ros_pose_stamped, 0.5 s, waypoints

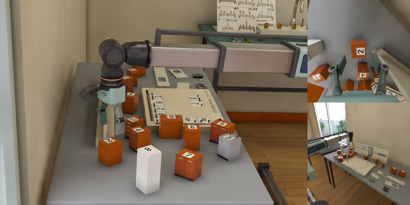R 906 181 93, 0 0 -100, 61 -79 0, 70. Camera 896 1551 717, -8 -93 -37, -100 6 5
pose: {position: {x: 0.9055, y: 0.1807, z: 0.0934}, orientation: {x: 0.946, y: 0.323, z: -0.002, w: 0.001}}
gripper: {position: 0.0700}

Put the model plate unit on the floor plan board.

pose: {position: {x: 0.9051, y: 0.1810, z: 0.0300}, orientation: {x: 0.944, y: 0.330, z: -0.001, w: 0.001}}
